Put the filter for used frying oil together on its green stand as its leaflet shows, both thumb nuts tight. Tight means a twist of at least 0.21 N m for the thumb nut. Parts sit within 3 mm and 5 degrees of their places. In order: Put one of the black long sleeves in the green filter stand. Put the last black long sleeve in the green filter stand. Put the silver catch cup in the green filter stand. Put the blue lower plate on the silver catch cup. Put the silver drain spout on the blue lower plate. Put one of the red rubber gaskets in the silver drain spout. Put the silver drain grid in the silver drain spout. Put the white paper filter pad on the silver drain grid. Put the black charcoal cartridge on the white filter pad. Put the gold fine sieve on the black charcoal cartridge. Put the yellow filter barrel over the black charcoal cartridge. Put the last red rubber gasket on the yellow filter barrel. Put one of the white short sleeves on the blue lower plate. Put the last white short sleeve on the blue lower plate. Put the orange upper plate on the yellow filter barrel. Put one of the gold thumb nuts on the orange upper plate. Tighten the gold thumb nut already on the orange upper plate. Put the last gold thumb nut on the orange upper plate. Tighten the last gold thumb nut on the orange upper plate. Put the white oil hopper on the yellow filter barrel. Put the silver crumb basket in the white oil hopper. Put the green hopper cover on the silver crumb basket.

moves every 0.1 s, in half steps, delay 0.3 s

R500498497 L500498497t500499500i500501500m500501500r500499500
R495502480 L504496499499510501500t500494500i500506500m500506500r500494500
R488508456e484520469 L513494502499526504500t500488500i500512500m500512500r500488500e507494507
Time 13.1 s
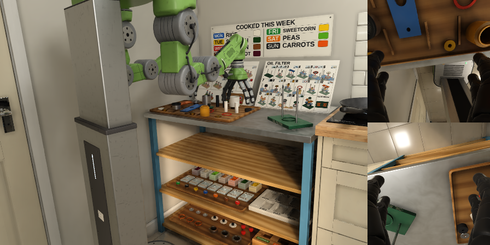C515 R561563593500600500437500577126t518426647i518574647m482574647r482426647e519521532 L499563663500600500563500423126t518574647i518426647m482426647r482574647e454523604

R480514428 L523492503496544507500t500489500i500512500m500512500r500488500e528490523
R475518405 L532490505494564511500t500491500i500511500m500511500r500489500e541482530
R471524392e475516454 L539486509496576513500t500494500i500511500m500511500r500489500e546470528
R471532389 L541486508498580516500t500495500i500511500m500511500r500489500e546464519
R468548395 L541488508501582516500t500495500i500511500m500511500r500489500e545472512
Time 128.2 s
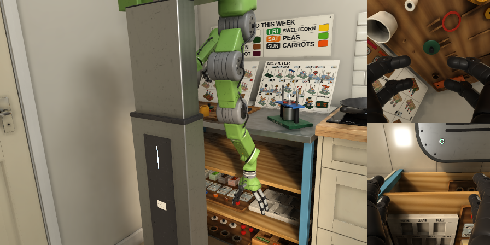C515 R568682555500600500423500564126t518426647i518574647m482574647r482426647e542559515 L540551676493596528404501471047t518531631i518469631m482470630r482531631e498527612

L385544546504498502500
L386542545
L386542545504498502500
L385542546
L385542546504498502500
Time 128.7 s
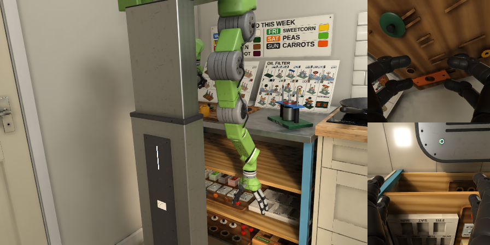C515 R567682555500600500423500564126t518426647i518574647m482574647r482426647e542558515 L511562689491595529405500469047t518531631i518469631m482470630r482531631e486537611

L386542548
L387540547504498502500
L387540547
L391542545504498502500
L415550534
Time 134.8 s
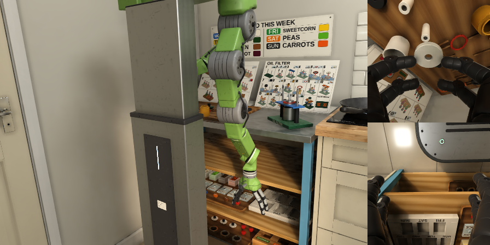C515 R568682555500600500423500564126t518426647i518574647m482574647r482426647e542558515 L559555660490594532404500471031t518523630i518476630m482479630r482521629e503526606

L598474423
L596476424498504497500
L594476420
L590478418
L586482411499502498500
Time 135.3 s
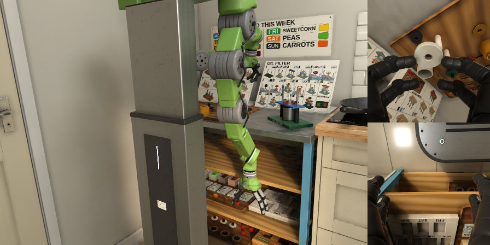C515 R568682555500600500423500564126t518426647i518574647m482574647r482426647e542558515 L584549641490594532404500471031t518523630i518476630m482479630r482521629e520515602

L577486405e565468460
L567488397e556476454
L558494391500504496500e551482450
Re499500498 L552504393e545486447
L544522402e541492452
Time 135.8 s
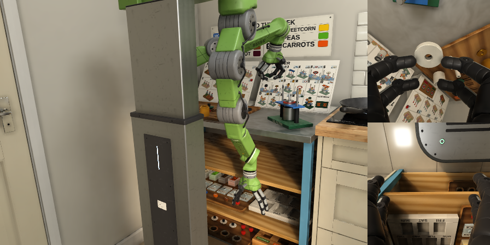C515 R568682555500600500423500564126t518426647i518574647m482574647r482426647e542559515 L608544619490594532404499473031t518523630i518476630m482479630r482521629e538502594

Re500500500 L526542438e524512470
L508554476
L500540500
L498516504
hold
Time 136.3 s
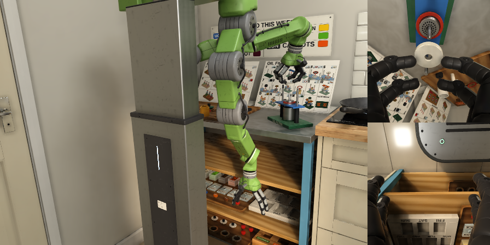C515 R568682555500600500423500564126t518426647i518574647m482574647r482426647e542559514 L620547595491594532403500474031t518523630i518476630m482479630r482521630e549499582

hold
hold
hold
L496500500
L493498500
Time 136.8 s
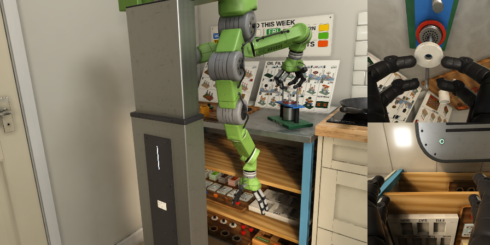C515 R568682555500600500423500564126t518426647i518574647m482574647r482426647e542559514 L621553594492595531403501474031t518523630i518476630m482479630r482521630e549503582

L493498500
hold
hold
hold
L495504503488500496500
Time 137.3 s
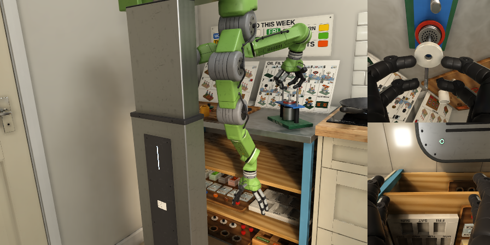C515 R568682555500600500423500564126t518426647i518574647m482574647r482426647e542559514 L620553594492595531403501475031t518523630i518476630m482479630r482521630e548503582

L494510506480500491500
L494514506484500494500
L495512503
L497510499
L498512497
L496526498
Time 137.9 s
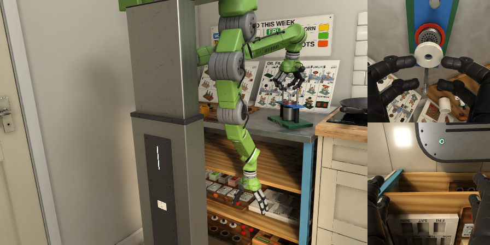C515 R568682555500600500423500564126t518426647i518574647m482574647r482426647e542559514 L620555594496597523403502474031t518523630i518476630m482479630r482521630e546506585

L496538500
L497538502
L498526501
L497514499
hold
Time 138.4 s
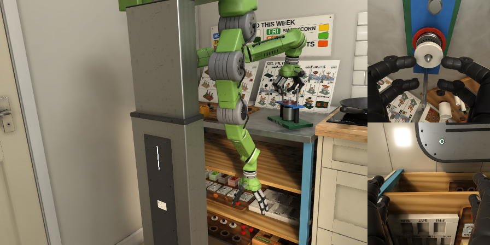C515 R568682555500600500423500564126t518426647i518574647m482574647r482426647e542559514 L620561594496597522403502474031t518523630i518476630m482479630r482521630e546509585

hold
hold
Lm500501500
Lt500499500i500501500
Lt500501500i500499500m500499500r500501500
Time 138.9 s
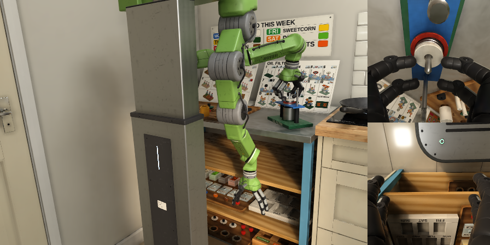C515 R568682555500600500423500564126t518426647i518574647m482574647r482426647e542559514 L620565594496597522403502474032t518524630i518475630m482479630r482521630e546511585

Lt500502500i500498500m500498500r500502500
Lt500503500i500497500m500497500r500503500
Lt500507500i500493500m500492500r500508500
Li500495501m500492501r500508501
Li500497500m500493501r500507501
Li500499500
hold
L496496500
L496476505500504500500
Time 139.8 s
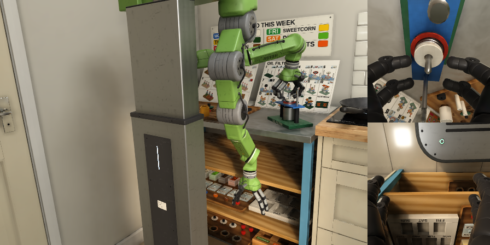C515 R568682555500600500423500564126t518426647i518574647m482574647r482426647e542559514 L620565594496597522403502474045t518531630i518470631m482470631r482530630e546512585

L498460516500514500500
L497466547500544500500
L496484579500572500500
L496498598503588501500
L497500602503592501500
L492506598503594501500
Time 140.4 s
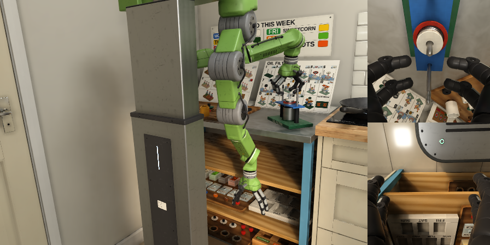C515 R568682555500600500423500564126t518426647i518574647m482574647r482426647e542559514 L620559599499597522401502488046t518531630i518469631m482469631r482531631e544511588

L486512592502594499500
L477522586502592499500
L469528582502592499500
L459538577503592498500
L454544573503592498500
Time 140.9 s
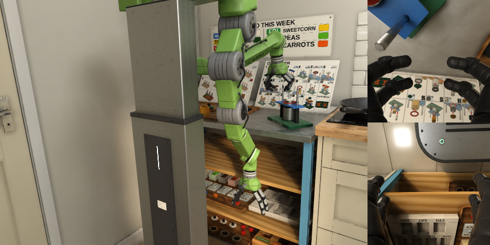C515 R568682555500600500423500563126t518426647i518574647m482574647r482426647e542559514 L620560621515597518418502558046t518531630i518469631m482469631r482531631e537524601

L449552571502594499500
L449552569502592499500
L447554565502592499500
L449552561502588499500
L457540552501572497500
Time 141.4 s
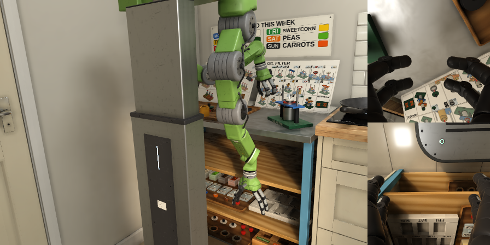C515 R568682555500600500423500564126t518426647i518574647m482574647r482426647e542559514 L610571643525597500496501600046t518531630i518469631m482469631r482531631e527535614

L469530537501552497500
L483514518500528500500
hold
hold
hold
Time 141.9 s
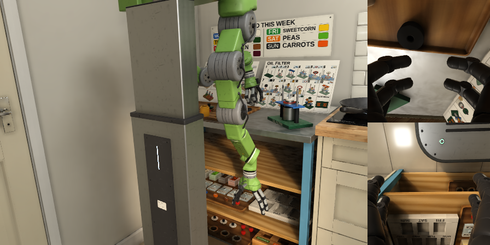C515 R568682555500600500423500564126t518426647i518574647m482574647r482426647e542559514 L599583657521596484560500580046t518531630i518469631m482469631r482531631e523538624

hold
B499500500
B492504498
B482508494
B477511492
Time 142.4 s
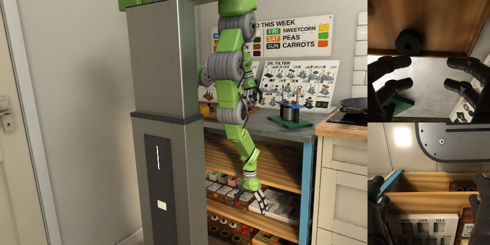C515 R568682555500600500423500564126t518426647i518574647m482574647r482426647e542559514 L598584658520597483563501577046t518531630i518469631m482469631r482531631e523537625

B482508495
hold
L503504505500500500500
hold
hold
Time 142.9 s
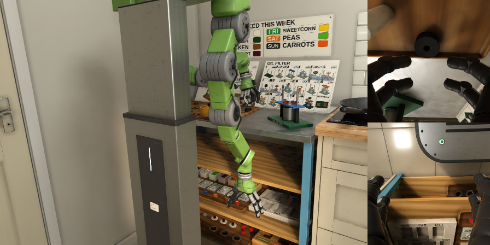C515 R560681550500600500424500565126t518426647i518574647m482574647r482426647e534559510 L592583652520597483565500576046t518531630i518469631m482469631r482531631e517537621

hold
hold
hold
hold
hold
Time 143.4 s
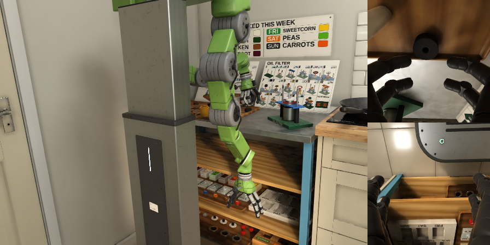C515 R561682551500600500424500565126t518426647i518574647m482574647r482426647e534559510 L593584653519597483565501576046t518531630i518469631m482469631r482531631e517537621

hold
L500518500
L499536498
L499542498
L500534500
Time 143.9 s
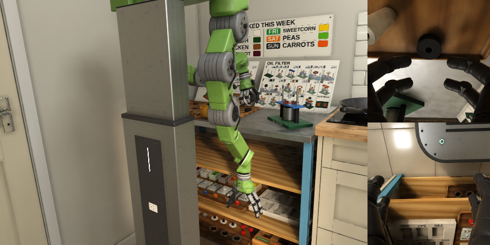C515 R560682550500600500424500565126t518426647i518574647m482574647r482426647e534559510 L592584653520597483565500576046t518531630i518469631m482469631r482531631e517537621

L500520500
hold
hold
Lt500499500i500503500m500503500r500497500
Lt500493500i500508500m500508500r500492500
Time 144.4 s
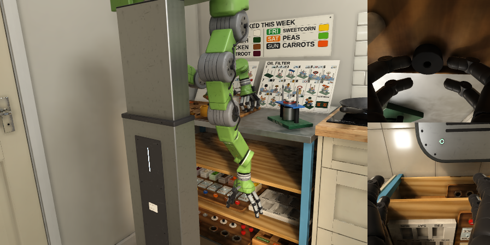C515 R560682550500600500424500565126t518426647i518574647m482574647r482426647e534559510 L592592653519597483565500576046t518531630i518469631m482469631r482531631e517540620

Li500511500m500511500r500489500
Li500505500m500505500r500495500
Lt500502500i500499500m500505500r500495500
Lt500500499i500503498m500501499r500499499
Lt500499498i500506497m500503498r500497498
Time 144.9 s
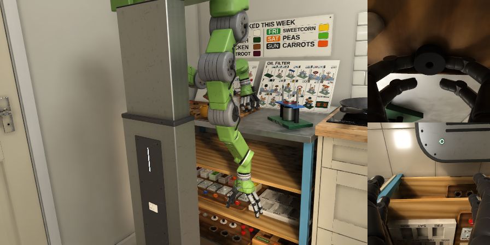C515 R560682550500600500424500565126t518426647i518574647m482574647r482426647e534559510 L593592653520597483565500576035t518526631i518475631m482477631r482523631e516540620

Lt500498499i500506498
Lt500496499i500506499m500504499r500496499
hold
Lt500495499
L497494499t500496499
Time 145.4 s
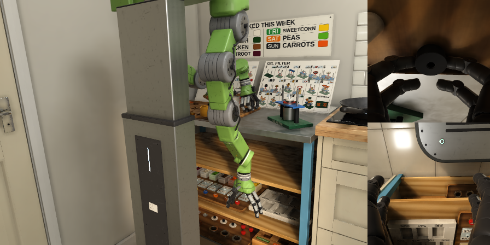C515 R560682550500600500424500565126t518426647i518574647m482574647r482426647e534559510 L593593653520597483565500576034t518527630i518477630m482481629r482519629e516540620

L498470497
L500440493
L509412477500502500500
L518398459500504500500
L529402435498508501500
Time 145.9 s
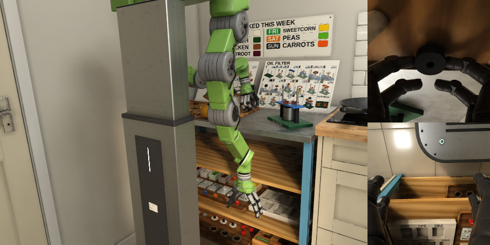C515 R560682550500600500424500565126t518426647i518574647m482574647r482426647e534559510 L593589652520597483565500576034t518526630i518476631m482484629r482517629e516539620

L536414418498510501500
L542426404498512501500
L544432401498512501500
L542434402498512501500
L542432402499512498500
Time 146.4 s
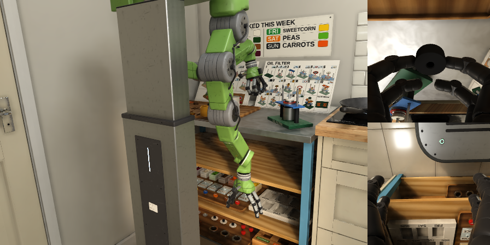C515 R560682550500600500424500565126t518426647i518574647m482574647r482426647e534559510 L599566638519597482569500573034t518526630i518476631m482484629r482516629e521530616

L542434402499512498500
L544440401497510499500
L545454395497510499500
L546472392499512498500
L545498395499512498500
